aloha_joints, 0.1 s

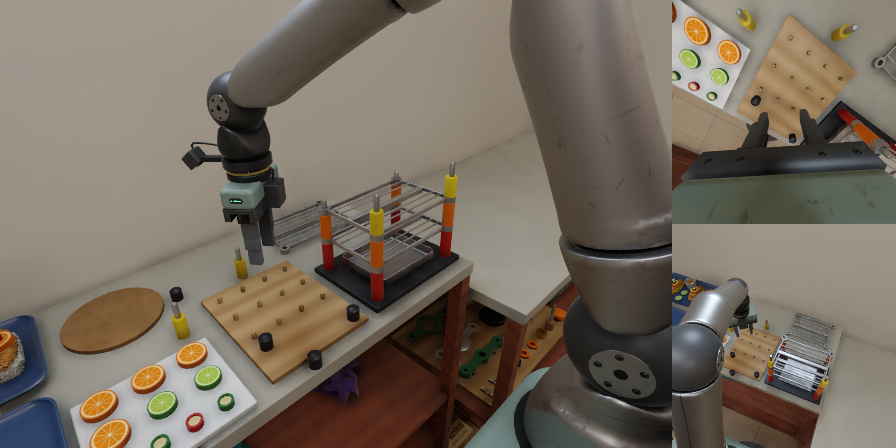R joints -7 17 13 104 -5 59 -17, 491 147 151, 0 0 -100, 63 -78 0, 44. Torso joints 485. Base. Camera 0 391 471, 69 -55 -47, -65 -76 -5
[-0.128, 0.304, 0.226, 1.818, -0.081, 1.030, -0.291, 0.40, 0.485, 0.000, 0.000, 0.000]

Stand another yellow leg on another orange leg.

[-0.209, 0.416, 0.223, 1.702, -0.108, 1.033, -0.147, 0.40, 0.485, 0.000, 0.000, 0.000]
